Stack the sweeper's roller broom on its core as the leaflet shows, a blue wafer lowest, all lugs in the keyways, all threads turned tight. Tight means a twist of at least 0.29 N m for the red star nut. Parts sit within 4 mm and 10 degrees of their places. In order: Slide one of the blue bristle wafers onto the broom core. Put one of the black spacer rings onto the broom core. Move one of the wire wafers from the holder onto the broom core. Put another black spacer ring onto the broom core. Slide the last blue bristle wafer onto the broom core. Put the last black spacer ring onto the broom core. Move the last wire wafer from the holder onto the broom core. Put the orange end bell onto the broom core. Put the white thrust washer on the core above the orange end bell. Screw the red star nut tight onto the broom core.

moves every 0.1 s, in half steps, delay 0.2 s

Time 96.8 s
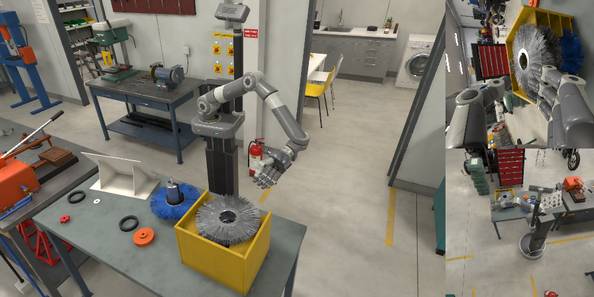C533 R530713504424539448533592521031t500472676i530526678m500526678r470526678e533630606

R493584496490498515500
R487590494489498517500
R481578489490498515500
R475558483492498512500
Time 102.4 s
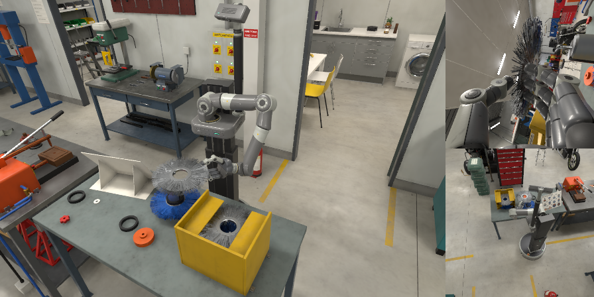C533 R457727556414463464465593486018t500476677i530517677m500517677r470519677e549664607

R454518540496504505500
R469510527496504505500
R482502514
R493500505497502505500
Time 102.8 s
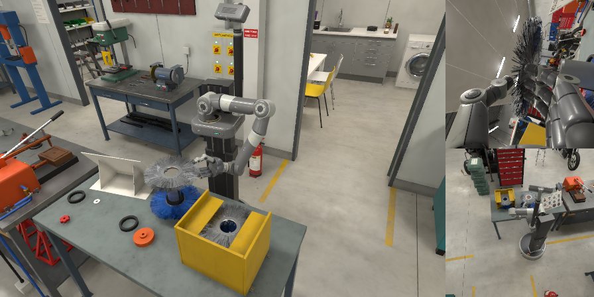C533 R446732565413463467465593487018t500476677i530517677m500518677r470519677e547669603

hold
R500496500496502507500
R500496500494500508500
R499496502494500508500
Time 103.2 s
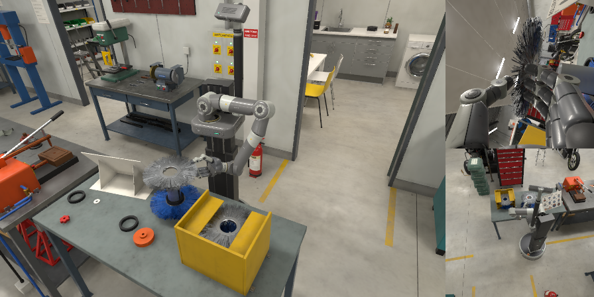C533 R445732565413463468465593488018t500476677i530517677m500518677r470519677e547669602

hold
R498496499496500507500t500530485
hold
hold
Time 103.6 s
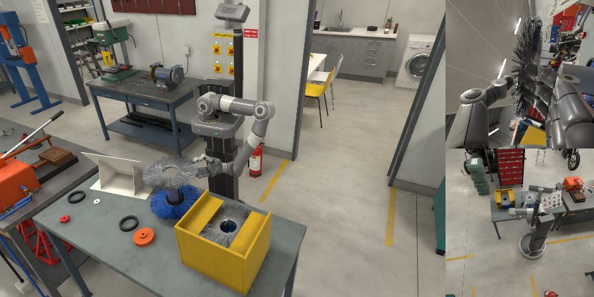C533 R445732565414461468464592486018t500476677i530517677m500518677r470519677e547671602

R499504502
R500514500497502505500
R499528497498502504500
R496538498498502499500
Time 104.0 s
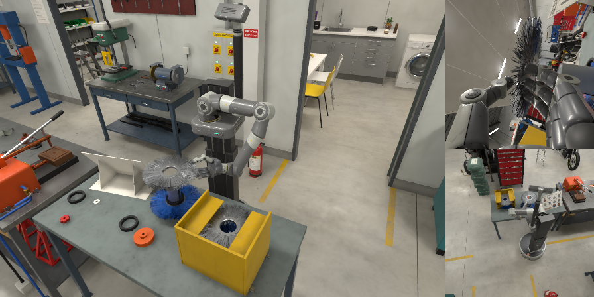C533 R445735565413461469464592487018t500476677i530517677m500518677r470519677e547672602

R496544498499502497500
R496542498501502498500
R497536501501500498500
R499528502
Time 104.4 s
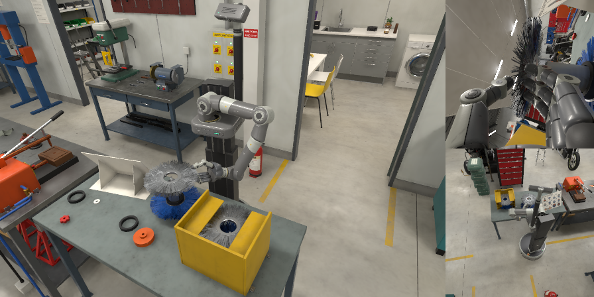C533 R445744565411466469468594489018t500476677i530517677m500518677r470519677e545678599

R499518502i500491498r500489498
R502514501
R504516502
R502520501
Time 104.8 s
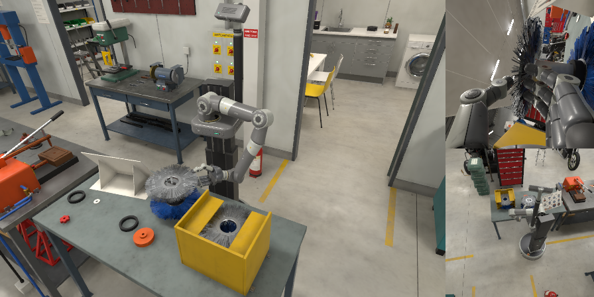C533 R445750565411468469470595489018t500476677i530517678m500518677r470519677e545681598

R500520500
R500518500
R499512502
R499506502
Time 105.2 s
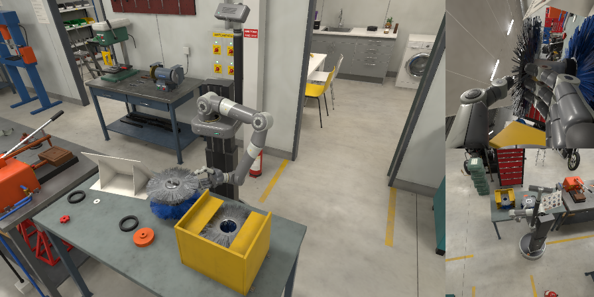C533 R446755565411468469469595490018t500477677i530518678m500518677r470520678e544686598

hold
Rt500530484
R497498501496500507500
hold
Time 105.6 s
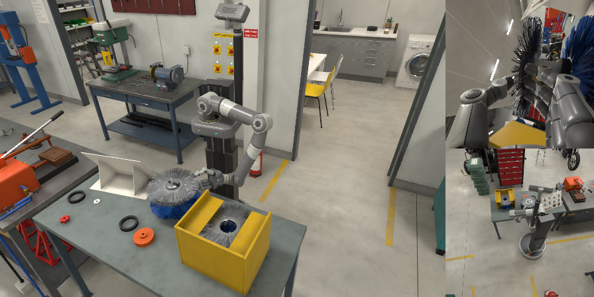C533 R446756565411468469470595490018t500477676i530518678m500518677r470520678e544687598

R500496500
R500496500
R499500502
R497504501
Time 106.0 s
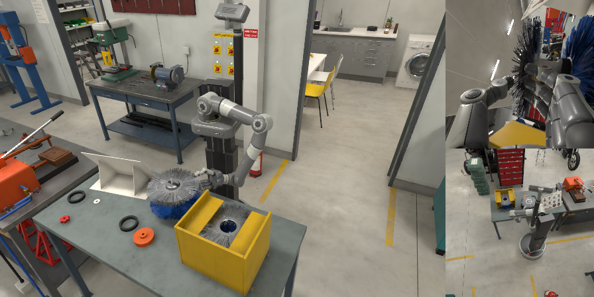C533 R446756565411467469469595489018t500477676i530518678m500518677r470520678e544688598

R499508502498500499500
R500512500501500494500
R500514500504500487500e486460478
R499514502505500480500
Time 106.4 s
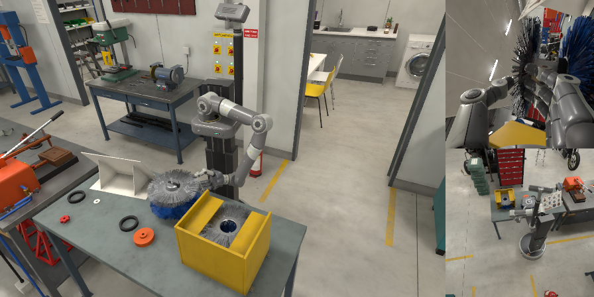C533 R446759565409472468473596491018t500477676i530518678m500518677r470520678e544687597

R500514500507500477500
R500512500508500475500r500486496
R500512500509500473500
R500512500510500471500i500487496m500487496r500484495
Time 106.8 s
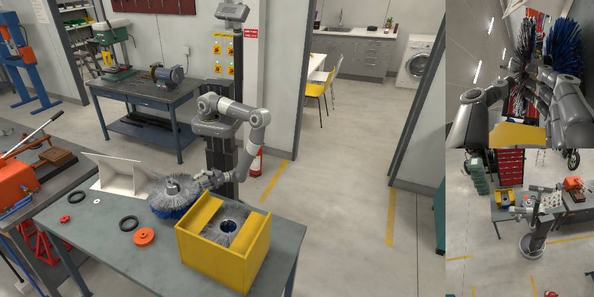C533 R446763565406493467493600497017t500480675i530519679m500520678r470521679e539673592

R500510500508500475500
R499508502505500480500
R500506500504500487500t500523488i500484494m500484494r500482493
R502502501504498491500
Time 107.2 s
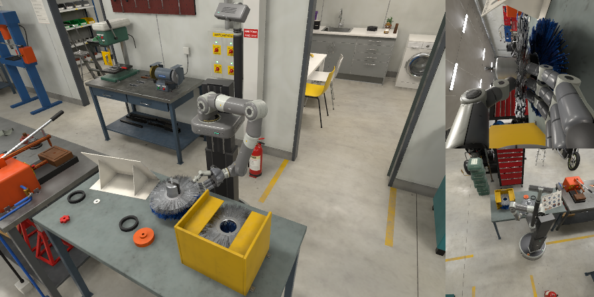C533 R445766565406514468513599504015t500483673i530521680m500521679r470522680e533660588

R502500501
hold
Rt500521490i500483494
hold
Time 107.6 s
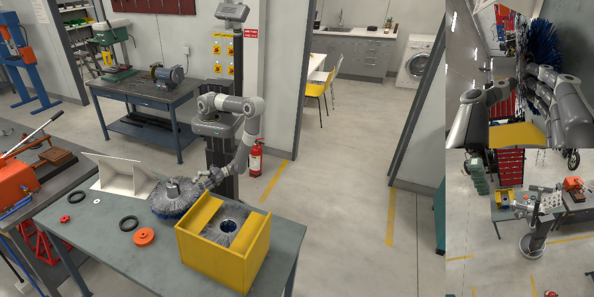C533 R445766565407518467517598506015t500483672i530521680m500521679r470522680e531658587

R502502501503500495500t500516493i500487496m500487496r500486495
R502504501t500506498i500496499m500496499r500495499
Rt500499500i500501500m500501500r500501500
R502502501t500498500i500502499m500502499r500502499
R500502500t500496500i500502499m500502499r500503499
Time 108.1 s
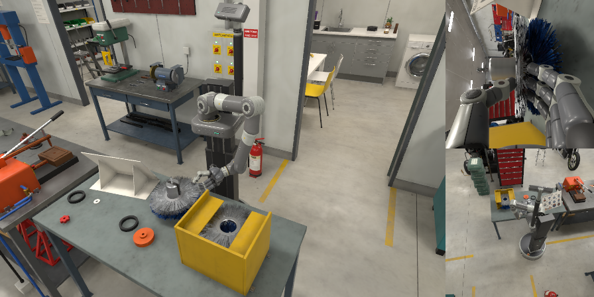C533 R445767565408520468519598507016t500483672i530522680m500523680r470523680e530657587

R500504500t500496500i500503499m500504499r500504499
R502506501t500483502i500513499m500514499r500514499
R508506502t500475503i500519499m500518499r500517499
R517504506t500469503i500522499m500530499r500530499
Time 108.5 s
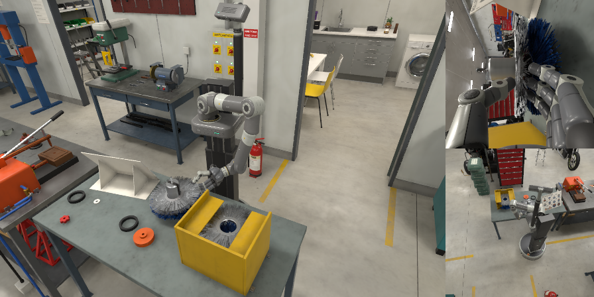C533 R445767565408520468519598506023t500477673i530528679m500524678r470524678e530657587

R533502510t500469501i500520500m500544497r500543497
R540494509500500500500t500472500i500528499m500545497r500542496
R545482500501502494500t500477500i500531498m500550492r500542493
R540466486500506487500t500484500i500519499m500534494r500525497
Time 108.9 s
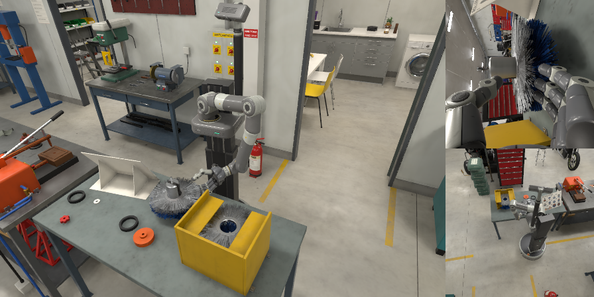C533 R450767567408521468520598506080t500446676i530549679m500550677r470551677e532654590

R528448469500508478500t500491500i500507500m500502501r500501502
R511438454502510472500m500486506r500490505
R490436442504512469500m500483506r500488504
R473440433504514469500
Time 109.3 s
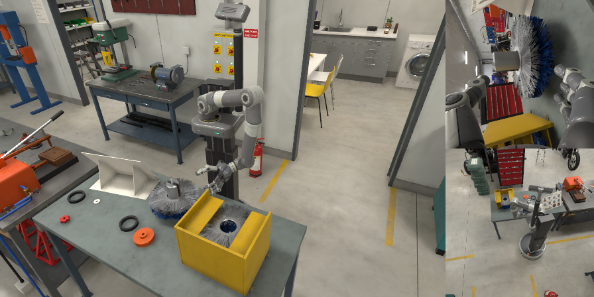C533 R458758562410533472533594506133t500428676i530572678m500585673r470581675e522633592

R456450430504512469500
R443458430504512469500
R431468431505512471500
R422476433507510472500
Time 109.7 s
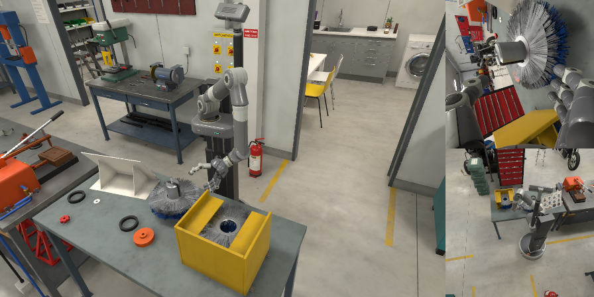C533 R452747547419555482556583505122t500427676i530571678m500572678r470572678e499614593

R415486436508508475500
R414490440507508477500
R411496445507506477500
R409502449504506478500
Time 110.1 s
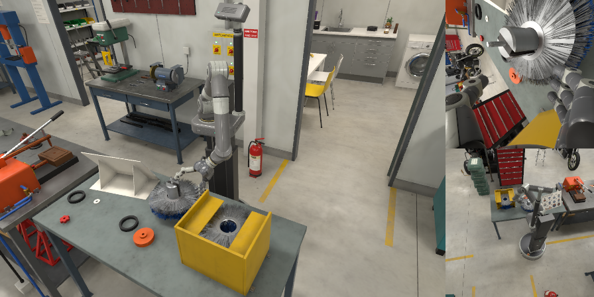C533 R434742533431572492571570505121t500427676i530571678m500572678r470572678e479609591

R405506454504506478500
R403510457506504478500
R404514460505502480500
R404518464503502479500
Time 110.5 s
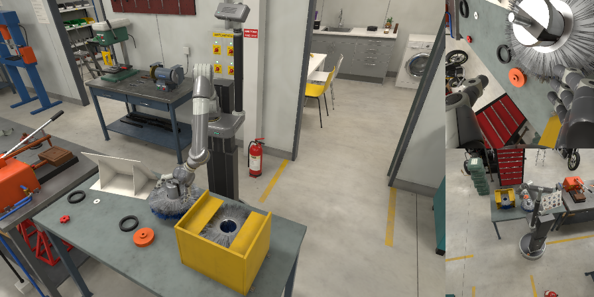C533 R414743522444583500582556504121t500427676i530571678m500572678r470572678e460613586

R402522468503502479500
R401526474503502479500
R403530479502500477500
R402534486501498476500
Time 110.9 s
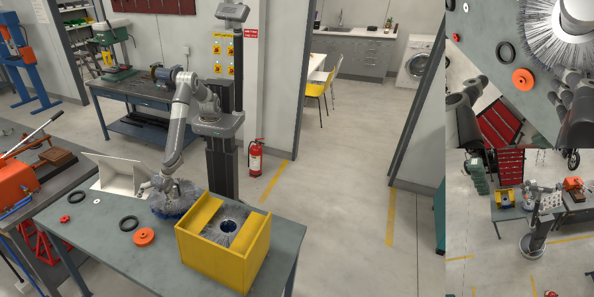C533 R390749513459591505591541505121t500427676i530571678m500572678r470572678e440623583

R402540495499498475500
R407544504497498474500
R414550516495496473500
R422556527493494472500
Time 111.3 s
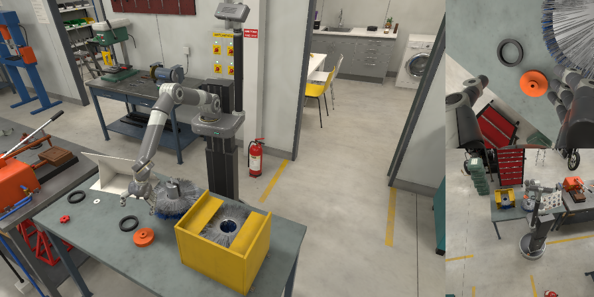C533 R369757511477597506597522506121t500427676i530571678m500571678r470572678e419638584

R439562533493494474500
R458566531493496479500
R476564522495498488500
R489556513496498494500
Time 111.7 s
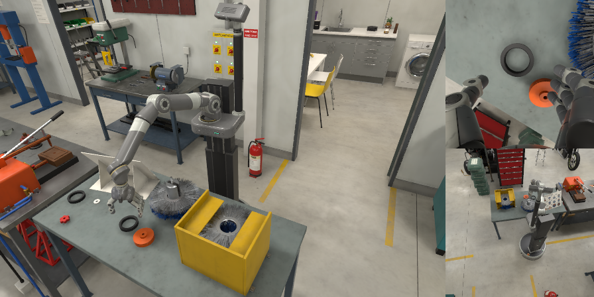C533 R356769517495600502599505509121t500427676i530571678m500571678r470572678e402653590

R499538506
R499522502
R500510500
R502504501
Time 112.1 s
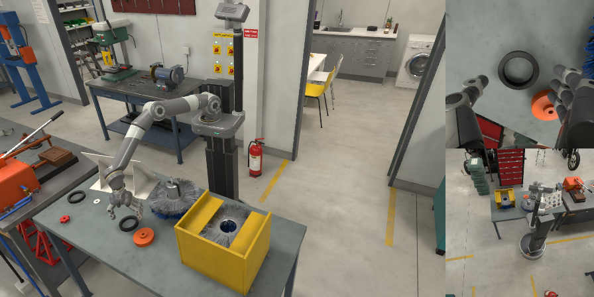C533 R353779519500600500600500510121t500427676i530571678m500571678r470572678e399660591

hold
hold
R500506500
R500514500
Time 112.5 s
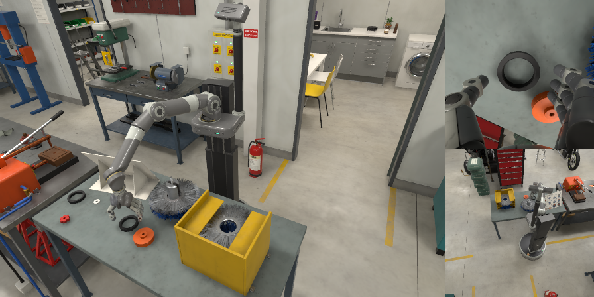C533 R353780519499600500600501510121t500427676i530571678m500572678r470572678e399660591

R500526500
R498534499
R498534499
R500530500
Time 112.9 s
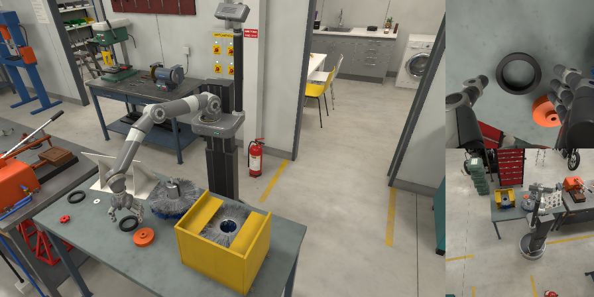C533 R353785519499600500600501510121t500427676i530571678m500571678r470572678e398664590

R500522500
R500512500
hold
hold
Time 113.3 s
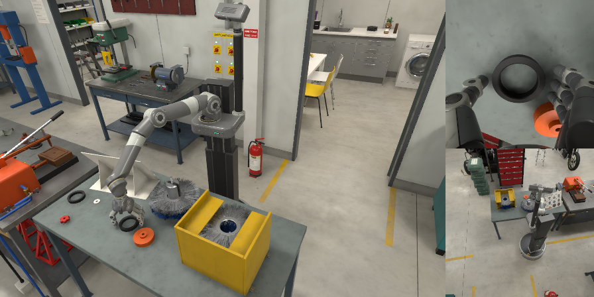C533 R353791519499600500600501510121t500427676i530571678m500571678r470572678e398668589

Rt500501500i500496500m500496500r500495500
R500500500t500502500m500495500r500494500
Ri500496500m500495500r500494500
Rt500503500i500495500m500495500r500494501
Rt500503500m500495500r500494501
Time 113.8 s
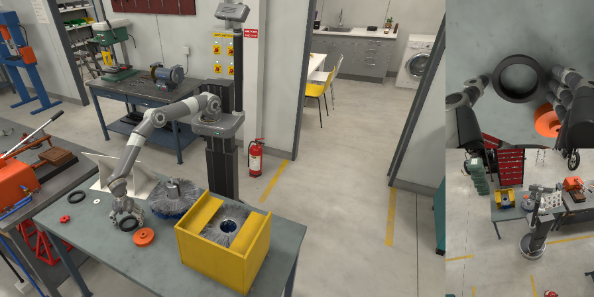C533 R353791519499600500600501510116t500428676i530568678m500567678r470566678e398668589

Rt500504500i500495500m500495500r500494500
Rt500504500i500495500m500495500
Rt500504500i500495500m500495500r500496500
Rt500504500i500495500m500495500r500495500
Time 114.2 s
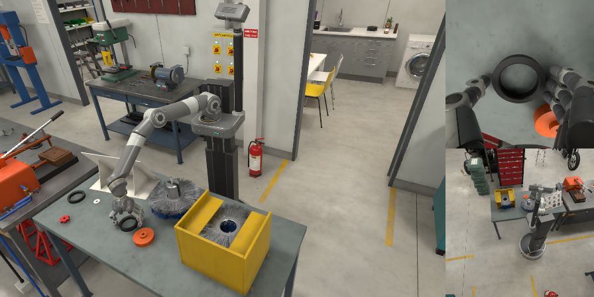C533 R353791519499600500600501510107t500431676i530562678m500562678r470560678e398668589

Rt500505500i500495500m500495500r500495500
Rt500505500i500495500m500495500r500495500
Rt500501500i500495500m500499500r500495500
Ri500495500r500495500
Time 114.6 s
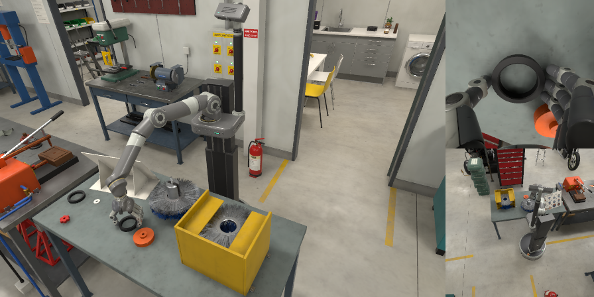C533 R353791519499600500600501510099t500435676i530556678m500558678r470554678e398668589

Ri500495500r500495500
Ri500495500r500495500
Ri500495500r500495500
Ri500495500r500499500
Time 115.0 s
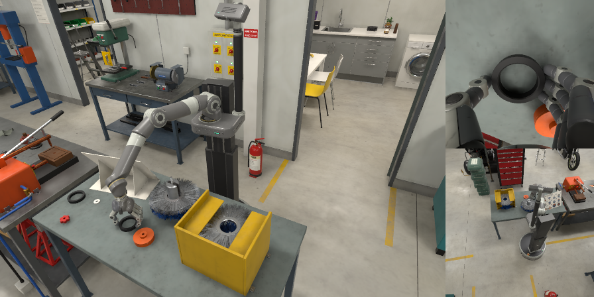C533 R353791519499600500600501510100t500434676i530550678m500558678r470549678e398668589

Ri500495500r500501500
Rt500510500i500498500m500497500r500497500
Rt500521499i500494499m500491500r500491499
Rt500531498i500488499m500486500r500486499
Rt500532497i500485498m500484499r500484498
Ri500483498m500483499r500483498
R500492500t500531497m500482499
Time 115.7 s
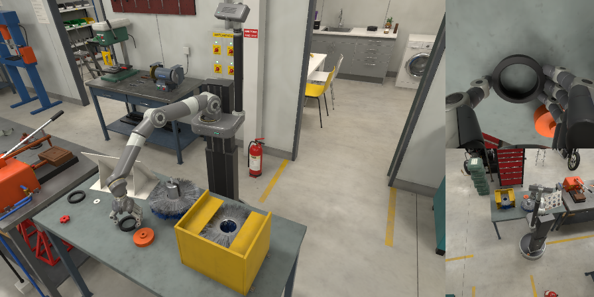C533 R353791519499600500600501510096t500438676i530549678m500557678r470549678e398668589

R502482501
R503464504500498500500
R505448509500496500500
R514430518501492498500
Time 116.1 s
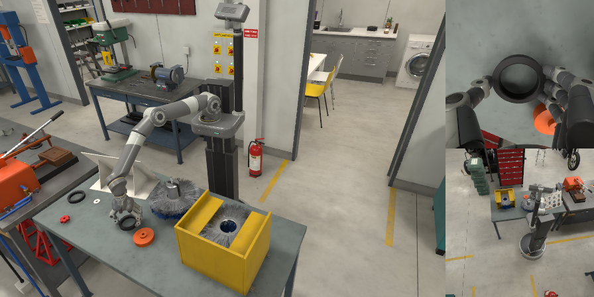C533 R354785519499600500599501511095t500438675i530549678m500557678r470549678e398664590

R523416525501488498500
R532408529500486500500
R545408531500484500500
R554412531503484499500
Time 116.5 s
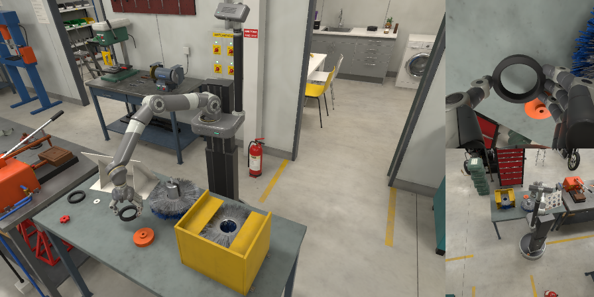C533 R358769524499600499598501519095t500438675i530549678m500557678r470549678e400645596

R558414531503486499500
R566418530501486498500
R570422530502486496500
R575428530504486497500
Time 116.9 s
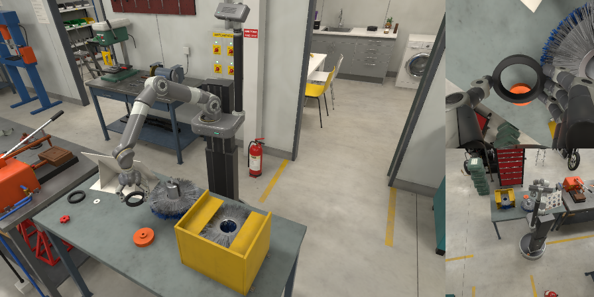C533 R373748532499600499595502531095t500438675i530549678m500557678r470549678e407624605

R579432530503486499500
R583438531501486498500
R586444533501484498500
R590454535503482499500
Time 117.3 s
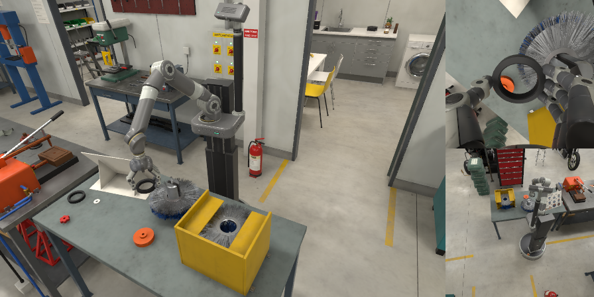C533 R388735538499600499591501540095t500438675i530549678m500557678r470549678e417608614

R592464536503482499500
R585478535502482496500
R574488531502484496500
R551496523501488498500
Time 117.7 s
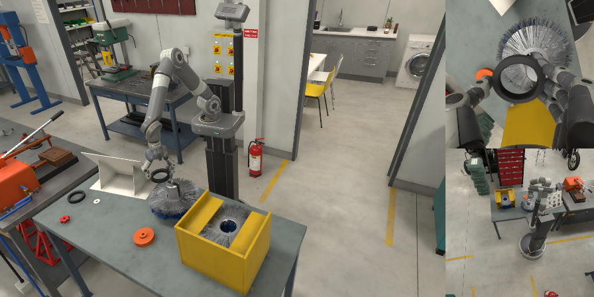C533 R408727546499600499585501553095t500438675i530549678m500557678r470549678e428597622

R531500513501492498500
R515500505
hold
hold
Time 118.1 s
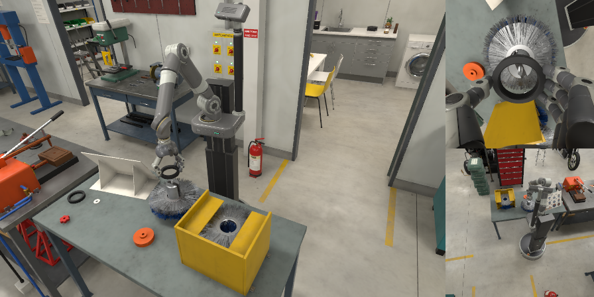C533 R416726550500600499582501558095t500438675i530549678m500557678r470549678e432595625

hold
R500500500
hold
R500504500
R500514500
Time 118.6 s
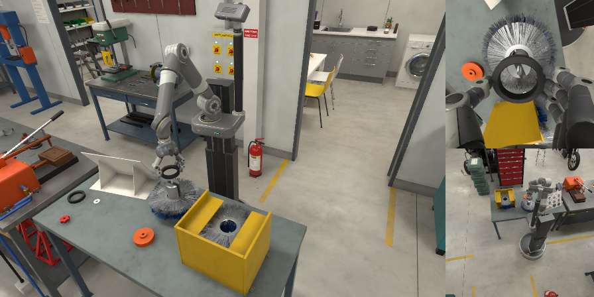C533 R416726550500600500582500558095t500438675i530549678m500557678r470549678e432595625

R500528500
R500546500
R498560499
R497568501
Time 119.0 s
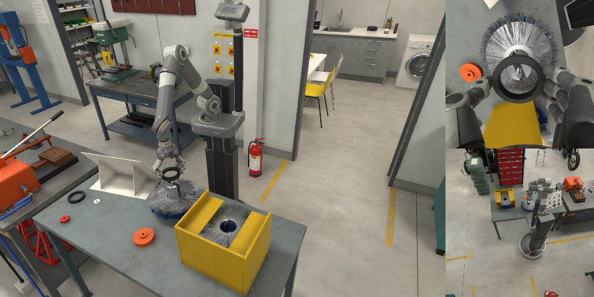C533 R416733550500600500582500558095t500438675i530549678m500557678r470549678e429597622

R500570500
R502572501499498502500
R502570501
R500568500
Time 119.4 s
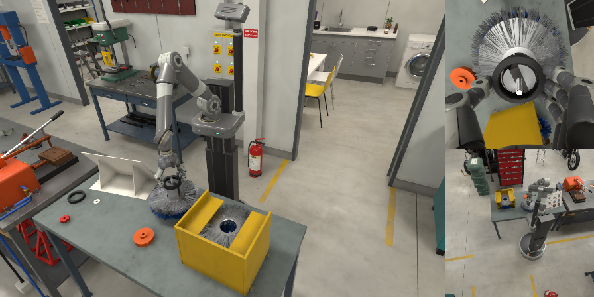C533 R416749550500600500581500558095t500438675i530549678m500557678r470549678e424604613

R499558502
R500544500
R500530500
R500516500
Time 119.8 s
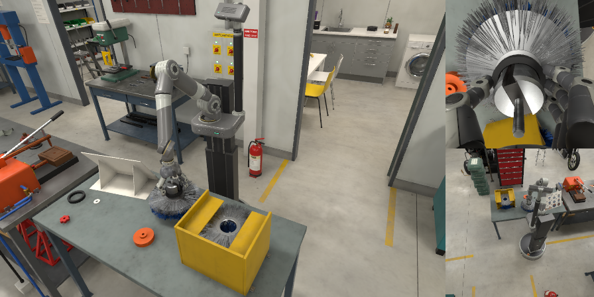C533 R416763550500600500581500558095t500438675i530549678m500557678r470549678e420612606

R499506502
hold
hold
hold
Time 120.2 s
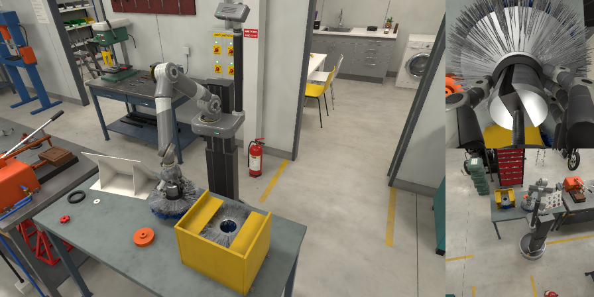C533 R416765550500600500581500559095t500438675i530549678m500557678r470549678e420613604

Rt500516500i500492499m500491500r500491499
Rt500501500i500499500m500500501r500499500
Rt500498500i500501500m500502500r500502500
Rt500498500i500503500m500503500r500503500
Rt500497500i500504500m500504500r500504500
Rt500493500i500512500m500507500r500512500
Rt500488500i500519500m500512500r500518500
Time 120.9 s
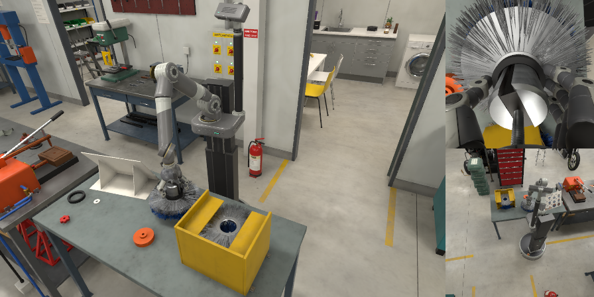C533 R416764550500600500581501559101t500435675i530551678m500560678r470552678e420613604

Rt500492500i500516500m500508500
Rt500497501
hold
Rt500501500
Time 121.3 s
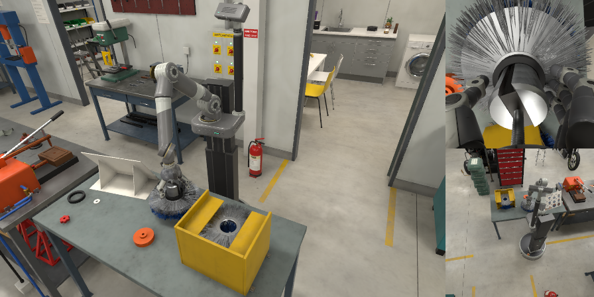C533 R416764550500600500581501558120t500427676i530570678m500570678r470569678e420613604

Rt500501500
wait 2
R500490500t500504500i500497500m500496500r500496500
R501478498t500512500i500489500m500489500r500488500
R507462495501500503500i500489500m500489500
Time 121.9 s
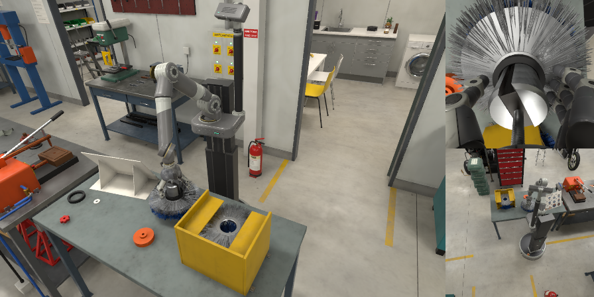C533 R416764550500600500581501558118t500428676i530570678m500569678r470569678e420612605

R515448487499502506500t500509500i500489500m500489500r500488500
R530440475495502515500t500505500i500489500m500488500r500488500
R548438466494500522500t500504500i500489500m500488500r500488500
R563448462492500525500t500506500i500488500m500488500r500488500e580468499
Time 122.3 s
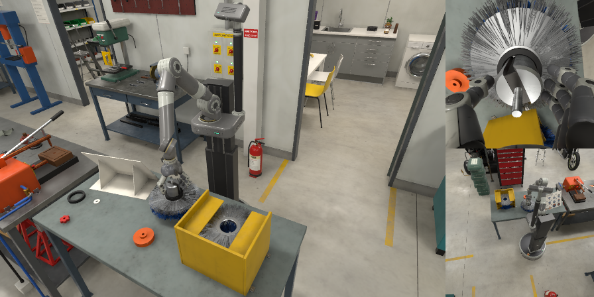C533 R419753547494600498581507558093t500439676i530556678m500556678r470554678e428605608

R571460464490500526500t500508500i500488500m500488500r500488500e574478498
R577470471487498527500t500509500i500488500m500488500r500488500e581482493
R583476476485496526500t500509500i500488500m500488500r500488500
R590484484486494524500t500511500i500488500m500488500r500488500
